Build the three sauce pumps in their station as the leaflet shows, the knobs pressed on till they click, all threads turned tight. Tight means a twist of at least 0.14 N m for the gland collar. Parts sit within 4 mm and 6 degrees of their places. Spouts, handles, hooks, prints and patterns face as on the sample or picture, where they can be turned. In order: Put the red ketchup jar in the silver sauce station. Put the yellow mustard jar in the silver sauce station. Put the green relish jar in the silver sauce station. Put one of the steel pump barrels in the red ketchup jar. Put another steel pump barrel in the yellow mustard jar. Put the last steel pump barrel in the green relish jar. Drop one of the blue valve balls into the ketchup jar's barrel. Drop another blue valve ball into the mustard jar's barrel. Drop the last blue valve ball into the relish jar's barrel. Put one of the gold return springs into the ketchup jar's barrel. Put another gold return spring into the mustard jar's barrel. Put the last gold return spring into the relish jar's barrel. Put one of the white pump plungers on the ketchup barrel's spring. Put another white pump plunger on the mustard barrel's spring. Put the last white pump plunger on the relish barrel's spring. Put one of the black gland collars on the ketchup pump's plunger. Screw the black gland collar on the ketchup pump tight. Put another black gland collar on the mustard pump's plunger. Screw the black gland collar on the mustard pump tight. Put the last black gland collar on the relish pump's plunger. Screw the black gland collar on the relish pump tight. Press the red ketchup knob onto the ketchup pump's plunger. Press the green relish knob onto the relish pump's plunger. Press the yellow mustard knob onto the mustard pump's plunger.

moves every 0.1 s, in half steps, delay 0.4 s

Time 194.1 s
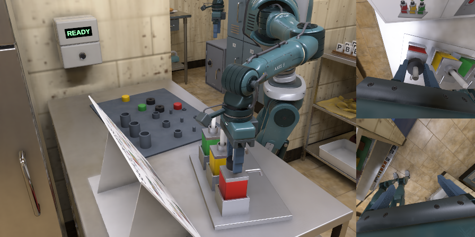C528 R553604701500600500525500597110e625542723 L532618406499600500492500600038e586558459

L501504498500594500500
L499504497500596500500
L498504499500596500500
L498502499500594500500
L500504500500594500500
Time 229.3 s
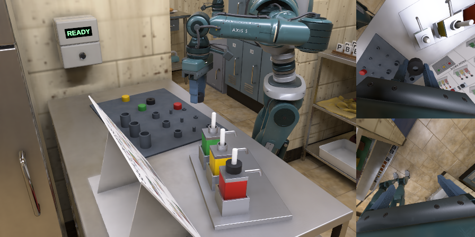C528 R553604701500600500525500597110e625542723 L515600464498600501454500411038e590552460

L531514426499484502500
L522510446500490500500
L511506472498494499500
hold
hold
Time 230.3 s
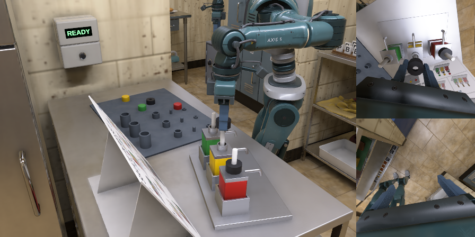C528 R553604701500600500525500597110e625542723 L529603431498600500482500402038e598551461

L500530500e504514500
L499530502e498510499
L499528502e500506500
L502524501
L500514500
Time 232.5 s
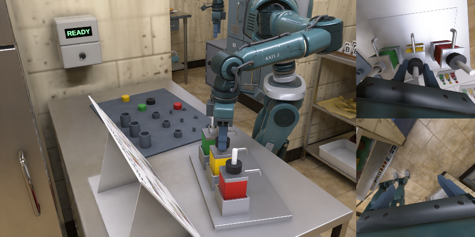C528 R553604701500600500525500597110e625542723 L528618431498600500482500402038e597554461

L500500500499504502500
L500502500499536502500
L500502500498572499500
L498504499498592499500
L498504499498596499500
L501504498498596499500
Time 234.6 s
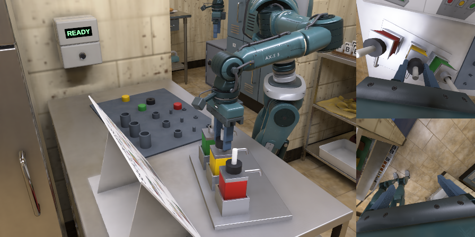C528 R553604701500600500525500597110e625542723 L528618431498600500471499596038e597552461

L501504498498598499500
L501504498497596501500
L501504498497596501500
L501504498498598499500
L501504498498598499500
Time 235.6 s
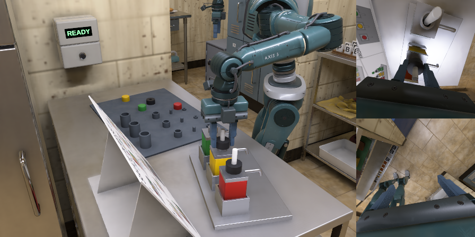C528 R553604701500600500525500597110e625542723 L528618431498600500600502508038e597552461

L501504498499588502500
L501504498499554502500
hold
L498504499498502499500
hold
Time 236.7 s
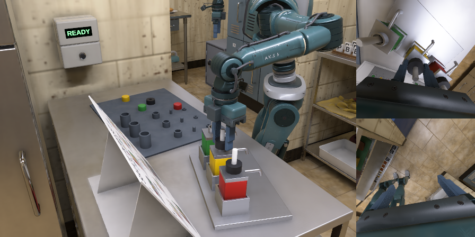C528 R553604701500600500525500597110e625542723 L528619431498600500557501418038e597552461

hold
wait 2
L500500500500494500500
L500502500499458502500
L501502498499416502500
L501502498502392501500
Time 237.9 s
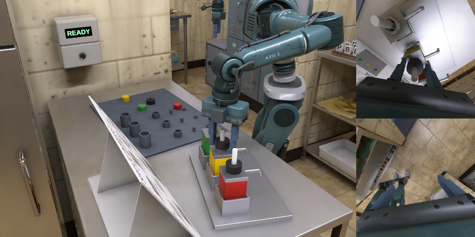C528 R553604701500600500525500597110e625542723 L529619431498600500590502456048e597551461

L500500500502388501500
L500500500502388501500
L500500500500388500500
L500500500500388500500e502500501
L500500500502388501500
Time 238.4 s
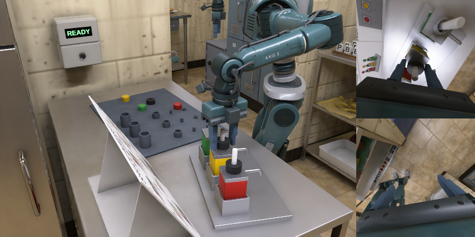C528 R553604701500600500525500597110e625542723 L528619430498600500584502554048e597550461

L502500501502388501500
L502500501502388501500
L499500502502388501500
L498500499500388500500
L500500500500388500500
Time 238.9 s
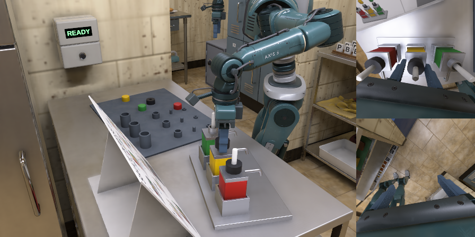C528 R553604701500600500525500597110e625542723 L528619431498600500497500600048e596549461

L500500500502388501500e502498501
L500500500502388501500
L500500500502388501500
L500500500500388500500
L500500500500388500500
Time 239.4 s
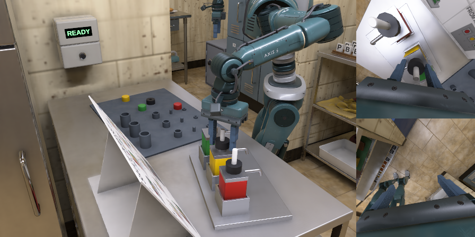C528 R553604701500600500525500597110e625542723 L528619431498600499413499549048e596546461

L500500500502388501500
L500500500502388501500
L500500500500388500500e502498501
L500500500500388500500
L500500500499394502500
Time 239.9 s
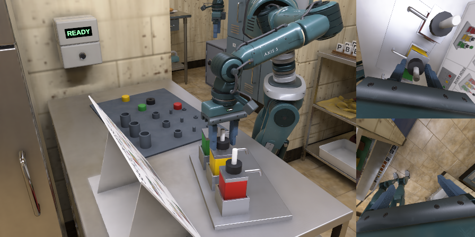C528 R553604701500600500525500597110e625542723 L528619431498600500413498450048e595544461

L500500500499430502500
L500500500500472500500
hold
L500500500500500500485
hold
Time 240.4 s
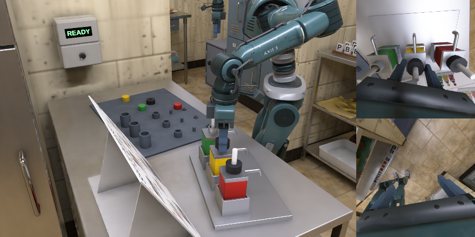C528 R553604701500600500525500597110e625542723 L528619431498600500496499400048e594542462

hold
hold
L500500500500506500500
L500500500500542500493
L500500500500584500504
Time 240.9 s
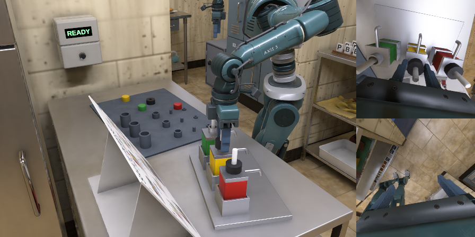C528 R553604701500600500525500597110e625542723 L528619431498600499509500400038e594541462

L500502500500606500500
L500502500498612499500
L500502500498612499500
L500502500498612499500
L500502500498612499500e505514499
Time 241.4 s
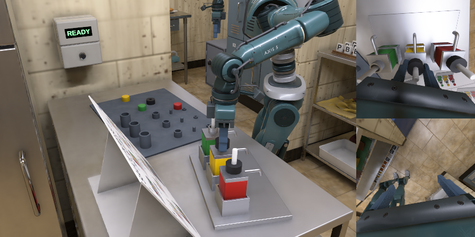C528 R553604701500600500525500597110e625542723 L528619431498600500478499402038e594542462

L500502500498610499500
L500502500498586499500
L501502498498556499500
L501502498498540499500
L501502498498538499500
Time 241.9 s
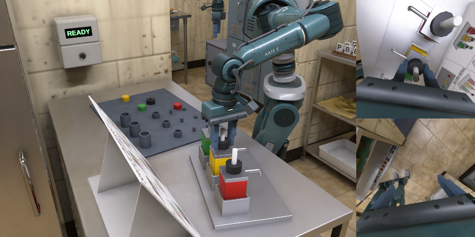C528 R553604701500600500525500597110e625542723 L528619431498600500405498468038e595545461

L502502501498536499500
L502502501500540500500
L503502499500564500500
L501502498498592499500
L501502498498608499500e504510500
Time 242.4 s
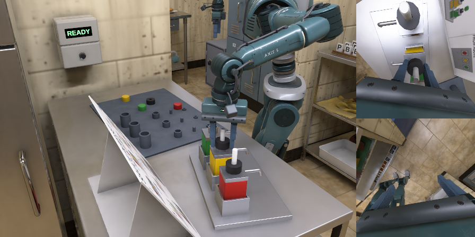C528 R553604701500600500525500597110e625542723 L528619431498600500403498523038e595546461

L500502500497612501500
L500502500497612501500
L501502498497610501500
L501502498498586499500
L501502498498556499500
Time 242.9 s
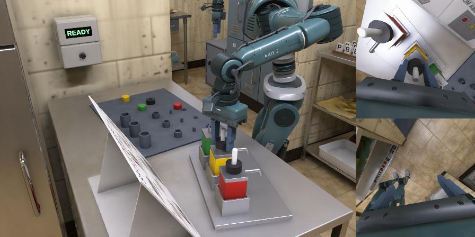C528 R553604701500600500525500597110e625542723 L528619431498600500439499579038e596547461

L499502497497540501500
L499502497497536501500e503506499
L501502498497536501500
L499502497499540502500
L501502498500566500500
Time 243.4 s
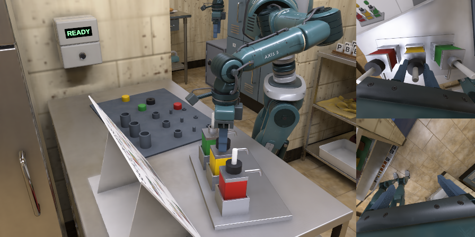C528 R553604701500600500525500597110e625542723 L528619431498600500517500598038e596548461

L500502500498594499500
L498502499497608501500e504508500
L498502499499612502500
L499502497499612502500
L498502499499612502500
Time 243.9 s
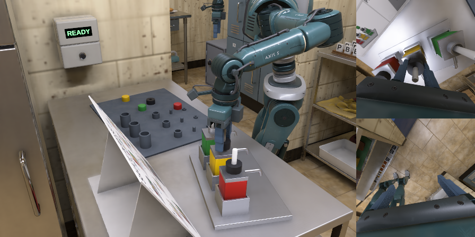C528 R553604701500600500525500597110e625542723 L529619431498600501556500583038e596549461

L498502499499612502500
L498502499499612502500e503508499
L498502499500612500500
L498502499500608500500
L497500501499572502500
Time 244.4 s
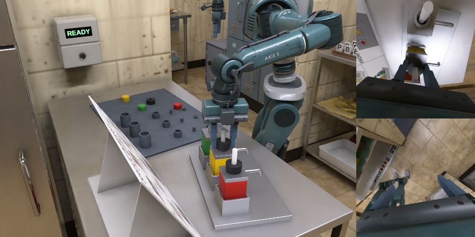C528 R553604701500600500525500597110e625542723 L529619431498600500600502496038e597550461

L497500501499528502500
L500500500
hold
L500500500502500501510
hold
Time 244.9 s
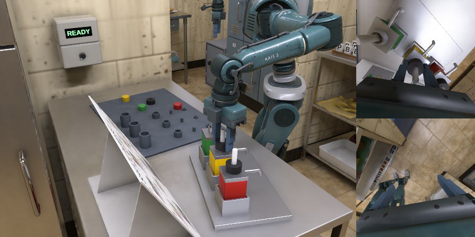C528 R553604701500600500525500597110e625542723 L528620431498600500558501419038e597551461

hold
hold
L500500500500494500500
L500500500500458500500e500502500
L500500500500416500500
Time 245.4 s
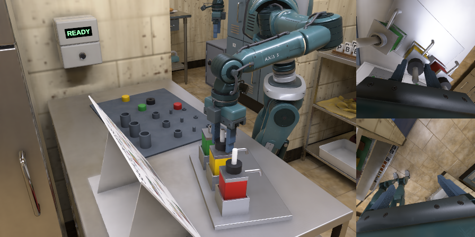C528 R553604701500600500525500597110e625542723 L528620431498600500556501417048e597551461

L500500500500394500500
L500500500500390500500e500498500
L500500500502388501500
L500500500502388501500
L500500500500388500500
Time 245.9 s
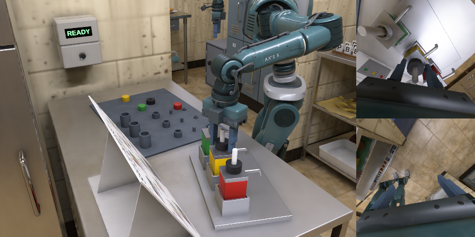C528 R553604701500600500525500597110e625542723 L528620431498600500578501438048e597551461

L500500500500388500500
L500500500502388501500e500500500
L500500500502388501500
L500500500500388500500
L500500500500388500500
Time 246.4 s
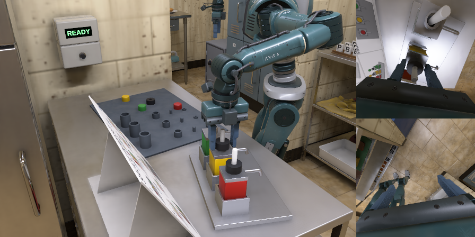C528 R553604701500600500525500597110e625542723 L528620431498600500594502535048e597550461

L500500500502388501500
L500500500502388501500e502498501
L500500500500388500500
L500500500500388500500
L500500500502388501500
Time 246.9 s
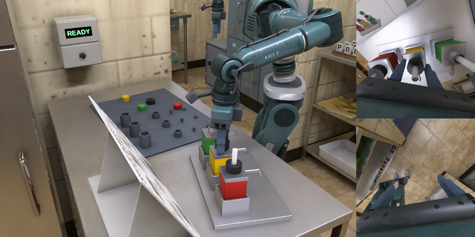C528 R553604701500600500525500597110e625542723 L528620431498600500519501598048e596548461

L500500500502388501500
L500500500500388500500e502498501
L500500500500388500500
L500502500502388501500
L500500500502388501500
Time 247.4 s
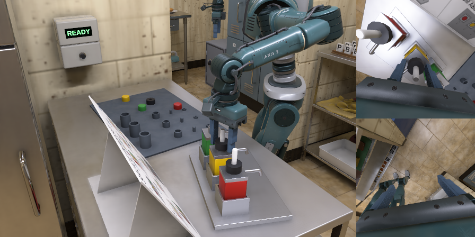C528 R553604701500600500525500597110e625542723 L528620431498600500426499567048e596547461

L500500500499388502500
L500500500500388500500
L500500500502388501500
L500500500502388501500
L500500500500388500500e499494502
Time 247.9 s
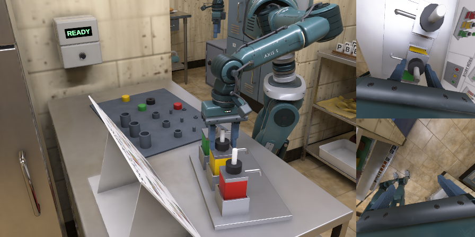C528 R553604701500600500525500597110e625542723 L528620431498600500404498471048e595545461

L500500500500394500500
L500500500500430500500
L500500500500472500500
L500500500
L500500500499500502484
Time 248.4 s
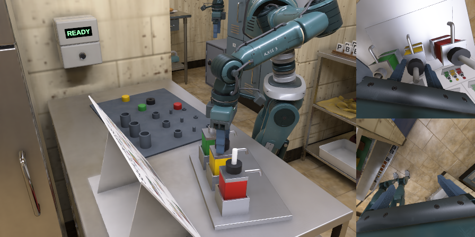C528 R553604701500600500525500597110e625542723 L528620431498600500476499403048e594542462

hold
hold
hold
L500500500501506498500
L500500500501542498493
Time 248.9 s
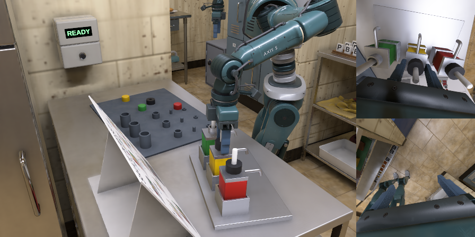C528 R553604701500600500525500597110e625542723 L528620431498600500508500400047e594542462

L500500500500584500504
L500500500500606500500
L499500502498612499500
L500500500498612499500e504514498
L502500501498612499500
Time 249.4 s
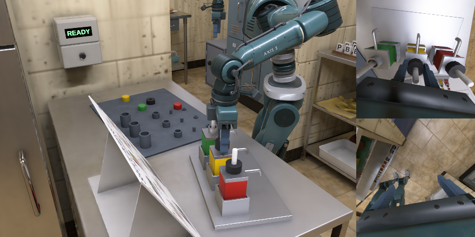C528 R553604701500600500525500597110e625542723 L528620430498600500495500400038e594542462

L502500501498612499500
L502502501498612499500
L500502500499612497500
L500502500499614497500e501514498
L502502501498614499500
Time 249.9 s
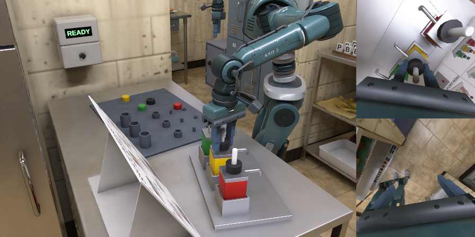C528 R553604701500600500525500597110e625542723 L528620430498600500413498450038e595545461

L502502501498612499500
L503502499498612499500
L501502498498612499500
L501502498498612499500
L500502500498612499500e503510499
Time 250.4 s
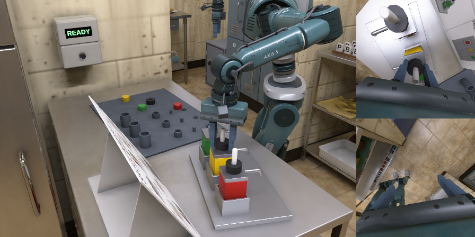C528 R553604701500600500525500597110e625542723 L528620431498600500413498549038e596547461

L500502500498612499500
L500502500500612500500
L501502498500612500500
L500502500497612501500
L500500500497612501500e509510500
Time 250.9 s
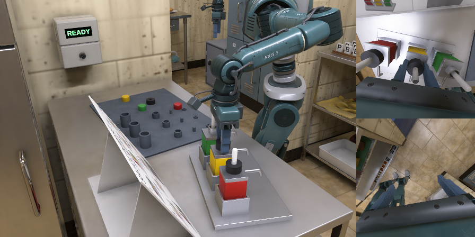C528 R553604701500600500525500597110e625542723 L528620431498600500497500600038e596548461

L501500498500612500500
L498502499500612500500
L500502500498612499500
L500500500497612501500
L501500498500612500500
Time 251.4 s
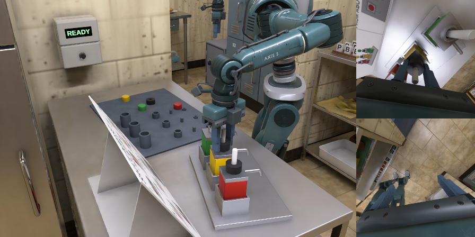C528 R553604701500600500525500597110e625542723 L528620431498600500584502554038e597550461

L498500499500612500500e504512500
L498500499500606500500
L500500500500572500500
hold
hold
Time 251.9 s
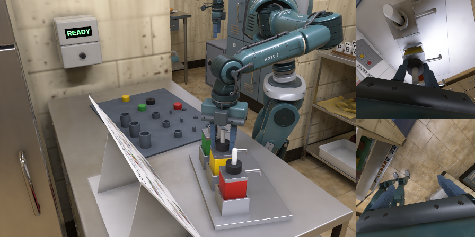C528 R553604701500600500525500597110e625542723 L529620431498600500590501456038e597551461

hold
L500500500500500500510
hold
hold
hold
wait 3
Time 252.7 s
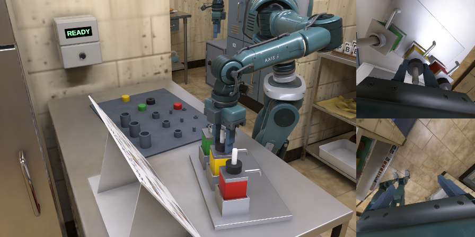C528 R553604701500600500525500597110e625542723 L528620431498600499556500417038e597552461

hold
L499500502502480501500
L499500502502436501500
L500500500500400500500
L501500498500388500500
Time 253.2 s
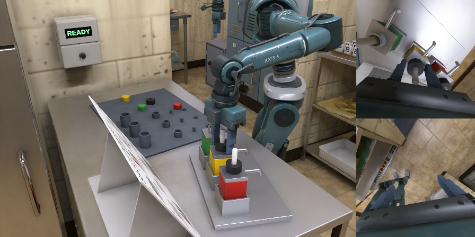C528 R553604701500600500525500597110e625542723 L528620430498600499556501417048e597552461

L500500500502386501500e500500500
L500500500502386501500
L500500500500386500500
L500500500500386500500
L500500500502386501500
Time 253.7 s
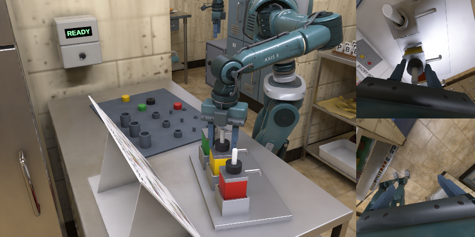C528 R553604701500600500525500597110e625542723 L528620431498600500597502474048e597551461

L500500500502386501500e498502499
L500500500500408500500
L500500500500450500500
hold
hold
